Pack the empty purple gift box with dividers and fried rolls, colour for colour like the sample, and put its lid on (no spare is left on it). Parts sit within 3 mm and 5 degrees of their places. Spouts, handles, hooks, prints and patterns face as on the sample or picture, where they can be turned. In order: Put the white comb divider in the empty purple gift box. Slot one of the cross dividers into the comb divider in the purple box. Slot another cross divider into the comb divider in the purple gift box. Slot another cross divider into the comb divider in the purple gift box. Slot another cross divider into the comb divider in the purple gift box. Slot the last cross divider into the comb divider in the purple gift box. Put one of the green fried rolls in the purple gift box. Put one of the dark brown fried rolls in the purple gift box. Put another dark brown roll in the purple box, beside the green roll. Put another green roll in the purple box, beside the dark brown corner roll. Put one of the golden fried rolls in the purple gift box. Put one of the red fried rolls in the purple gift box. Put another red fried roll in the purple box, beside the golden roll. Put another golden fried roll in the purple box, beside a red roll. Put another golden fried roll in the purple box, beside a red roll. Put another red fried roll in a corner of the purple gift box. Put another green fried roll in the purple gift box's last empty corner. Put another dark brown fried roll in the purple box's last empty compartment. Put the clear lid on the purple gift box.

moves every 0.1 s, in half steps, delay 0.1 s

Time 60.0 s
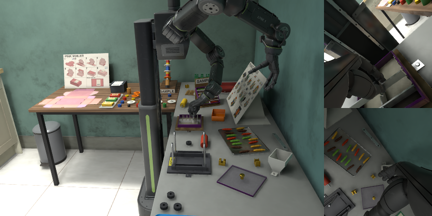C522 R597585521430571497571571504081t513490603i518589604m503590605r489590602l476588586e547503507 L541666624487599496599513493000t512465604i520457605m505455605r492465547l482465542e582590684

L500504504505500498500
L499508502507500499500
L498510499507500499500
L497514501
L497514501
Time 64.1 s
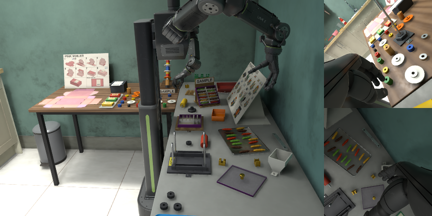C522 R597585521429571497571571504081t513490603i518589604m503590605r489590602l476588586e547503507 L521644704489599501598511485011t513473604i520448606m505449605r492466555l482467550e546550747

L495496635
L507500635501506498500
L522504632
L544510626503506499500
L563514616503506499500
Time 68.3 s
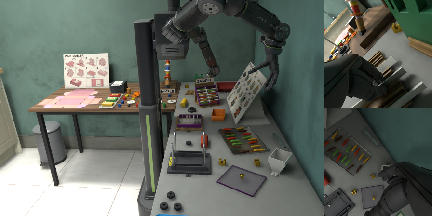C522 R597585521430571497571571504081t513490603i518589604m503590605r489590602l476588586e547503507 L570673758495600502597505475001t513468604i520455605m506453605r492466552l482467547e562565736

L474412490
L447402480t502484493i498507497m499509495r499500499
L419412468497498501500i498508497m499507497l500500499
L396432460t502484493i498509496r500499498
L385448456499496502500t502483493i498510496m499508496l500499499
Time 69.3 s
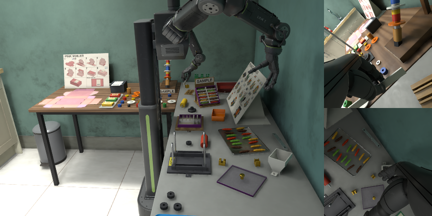C522 R597585522429571497571571504081t513490603i518589604m503590605r489590602l476588586e547503507 L538647744494600501597506477000t512465603i520455605m504455605r492465549l482466545e535538750

L445486382498496503500t504476488i497515493m500512494
L464492372498496503500
L480496367t504474486i499516492r499499499
L490500366498496503500t504473485m501512493
L497502366t504472484i495516492m502513492l500499499
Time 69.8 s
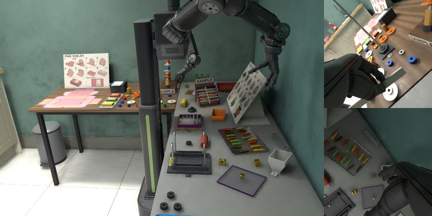C522 R597585521430571497571571504081t513490603i518589604m503590605r489590602l476588586e547503507 L526644718492600501597508479000t512465604i520456605m502456605r492465548l482466544e538542749

L502506366
L506508366497496501500e591588448
L508512367496496503500e595590432
L513512367e595588420
L514514368e588588409
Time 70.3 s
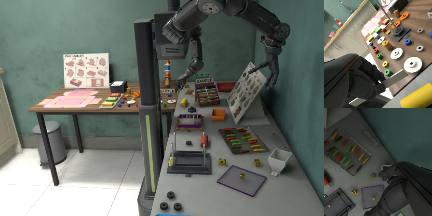C522 R597585521430571497571571504081t513490603i518589604m503590605r489590602l476588586e547503507 L527645689491600500598509481000t512465603i521457605m505455605r491464548l481465543e557560740

L517516367499496502500
L517518367
L519518368497496501500e564564387
L519518368497496501500e566548379
L519518368e562536372
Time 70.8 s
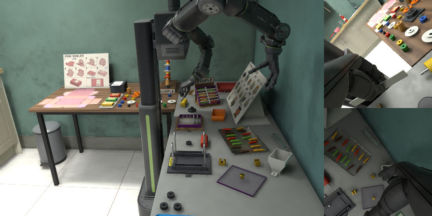C522 R597585521430571497571571504081t513490603i518589604m503590605r489590602l476588586e547503507 L530649660489599499598511483000t512465603i521457605m505455605r491464548l481465543e574579718

L519520373497498501500t505471484i494516492r500500499e546534377
L516524381497498501500e526534388
L514530398
L512538417497496501500
L508546440i495517490
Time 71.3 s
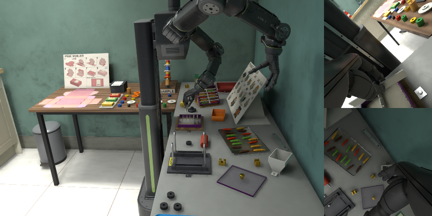C522 R597585521430571497571571504081t513490603i518589604m503590605r489590602l476588586e547503507 L534655630488599499598512485000t512465603i520457605m505455605r491464547l481465543e582588688

L504552463
L502544485
L500526496
hold
hold
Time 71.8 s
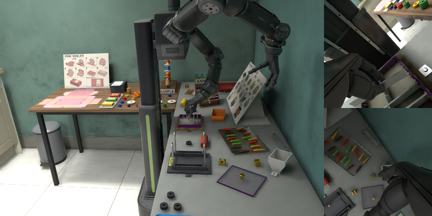C522 R597585521430571497571571504081t513490603i518589604m503590605r489590602l476588586e547503507 L535663624488599498598512486000t512465603i519457605m505455605r491464547l481465543e580592683

hold
L499500502501496503500
L499502502502492505500
L497502501502486508500
L498502499502482508500
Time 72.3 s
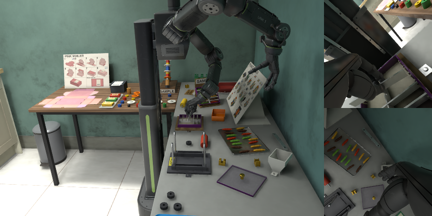C522 R597585521430571497571571504081t513490603i518589604m503590605r489590602l476588586e547503507 L535664624486599498598514489000t512465603i519457605m505455605r491464547l481465543e579592683

L498502499502482508500
L498502499501484507500
hold
hold
L499500502
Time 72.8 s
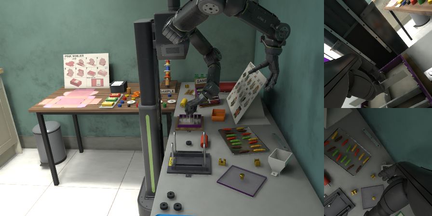C522 R597585521430571497571571504081t513490603i518589604m503590605r489590602l476588586e547503507 L535664623481598497598519500000t512465603i519457605m505455605r491464547l481465543e578593686

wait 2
L499504506
L500510509501498503500
L500512509
L501510507
hold
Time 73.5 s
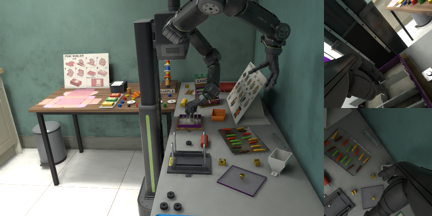C522 R597585521430571497571571504081t513490603i518589604m503590605r489590602l476588586e547503507 L535666624480598497598520501000t512465603i519457605m505455605r491464547l481465543e577594687

L499502506
L498504503503500499500
L498506503505500498500
L499508502508500498500t507471484i496518490m499513493
L499510502
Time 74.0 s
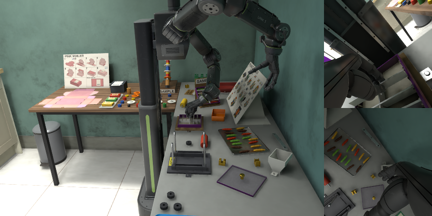C522 R597585521430571497571571504081t513490603i518589604m503590605r489590602l476588586e547503507 L535667624480598500598520502000t511465603i519457605m506455605r491464547l481465543e577594686

L499514502
L498514503m496511494
L498512503
Lm498513493
Lm502515491
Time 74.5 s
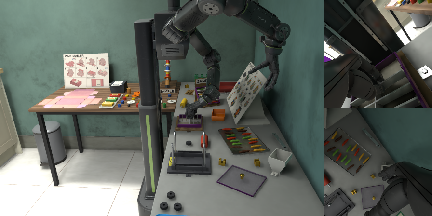C522 R597585521430571497571571504081t513490603i518589604m503590605r489590602l476588586e547503507 L535670624480598501598519502000t511465603i519457605m501454606r491464547l481465543e576595684

hold
Lm499513492
hold
L498506503m498512493
L500512504t505477489i498514493m497509495
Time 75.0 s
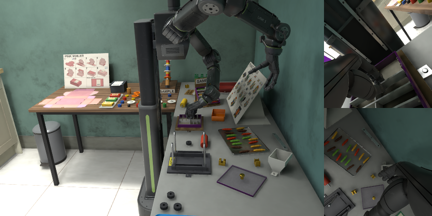C522 R597585521430571497571571504081t513490603i518589604m503590605r489590602l476588586e547503507 L535670624481598501598519502000t512465604i519457605m508455605r491464547l481465543e576595684

Lt502492497i499505498m499503499
Lt500501500i501500500m501500500
L499500502i501499500m501499500
Lt501502500i500498500m501499499
Lt501502500i500498500m500498499
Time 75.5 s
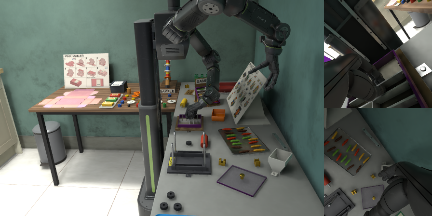C522 R597585521430571497571571504081t513490603i518589604m503590605r489590602l476588586e547503507 L535672624481598501598519502001t511467604i518455605m508453606r491464547l481465543e575595684

Lt501503500i500497500
L499500502i500498500m500498500
Lt501503500
Lt500504500
hold
Lt500505501
hold
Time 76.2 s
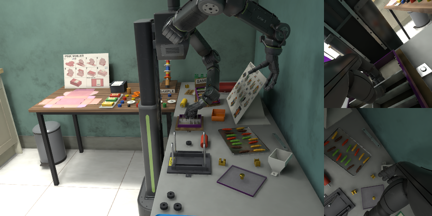C522 R597585521430571497571571504081t513490603i518589604m503590605r489590602l476588586e547503507 L535672624481598501598519502004t512468602i519452605m508450605r491464547l481465543e575595684

Lt500506502
L501496503
L501480503t500506502
L500458504t500506502
L495428518500502500500
L490408538t500501500i500497500m500497500r500500501l500500501
L483414571500504500500t501499500i501497500m499498500r500500503l501502503
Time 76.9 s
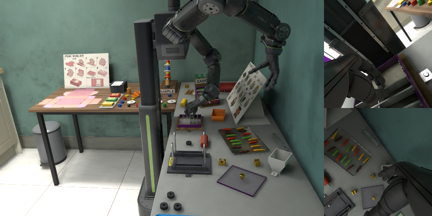C522 R598585521429571497571571504081t513490603i518589604m503590605r489590602l476588586e547503507 L535665625481598501598519502010t512474605i519452605m508450605r491464547l481465543e578593686

L476432599501504498500i501497500r501503504l500501503
L470454619501504498500m498500500r500502505l501502504
L468470627500504500500r500500503l500500503
L469478629500506500500r500500503l500500501e473448606
L469482629500506500500l500500501e466442602
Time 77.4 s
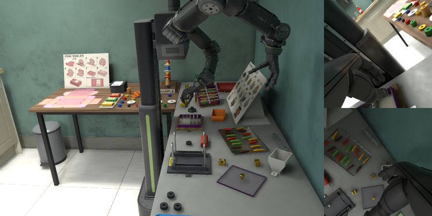C522 R597585521429571497571571504081t513490603i518589604m503590605r489590602l476588586e547503507 L531651646483598501598517499012t513473605i519449605m506448605r492466553l482467548e578583707

L469482629501506498500r500500502
L469482629501506498500
L471482630501506498500r500500501l501500501
L471484630501506498500
L475486630
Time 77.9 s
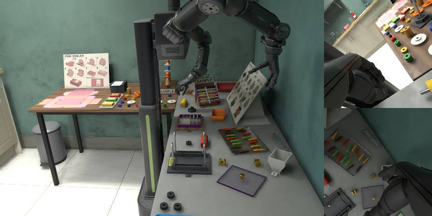C522 R597585521429571497571571504081t513490603i518589604m503590605r489590602l476588586e547503507 L525647674484599501599516495012t513473605i519449605m506448605r492466555l482467549e568569730

L478488630501506498500l500500501
L483490633501506498500
L486490632501506498500
L491494635501506498500
L496496633501506498500
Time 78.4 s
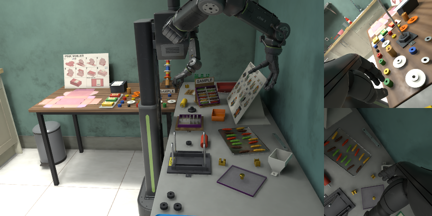C522 R597585521429571497571571504081t513490603i518589604m503590605r489590602l476588586e547503507 L521644703485599501599515491012t513473605i519449605m506448605r492466555l482467550e548551746

L505500634501506498500
L518502632502506497500
L539506623502506497500
L560510614502508497500
L582516599
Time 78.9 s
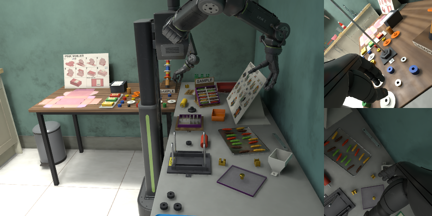C522 R597585521430571497571571504081t513490603i518589604m503590605r489590602l476588586e547503507 L525645734487599502598513486012t513473605i519449605m506448605r492466555l482467550e534538750

L598520583500506496500
L611522564500506496500
L618522550500508496500
L626524541
L626524536501506498500
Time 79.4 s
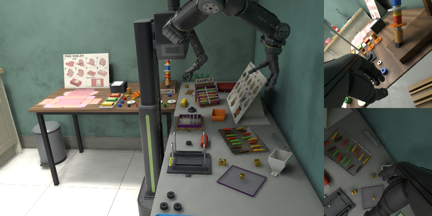C522 R598585521430571497571571504081t513490603i518589604m503590605r489590602l476588586e547503507 L545649749489599502598511482012t513473605i519449605m506448605r492466555l482467550e541542749

L626526534501506498500e584546469
L619528533500506496500
L605530529
L588532524502504497500
L560538515
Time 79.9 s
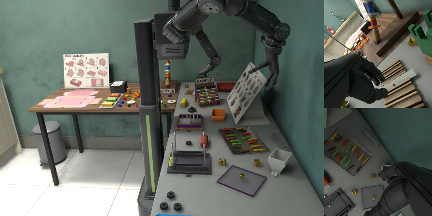C522 R598585521430571497571571504081t513490603i518589604m503590605r489590602l476588586e547503507 L572655757490600502597510479012t513473605i519449605m506448605r492466555l482467550e557552743

L539540508
L519530504501502498500
L507516499
hold
hold
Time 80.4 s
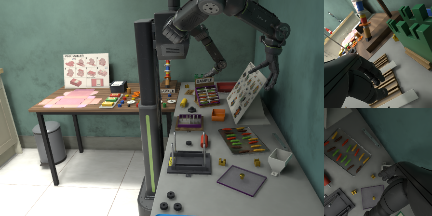C522 R598585521429571497571571504081t513490603i518589604m503590605r489590602l476588586e547503507 L580662759491600502597510477012t513473605i519449605m506448605r492466555l482467550e565561736

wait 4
L499498497
hold
hold
L498498499
hold
hold
L496504495501502503500t500505500i500494500m499495500
L494510490502506505500t500511500i500489500m499489500
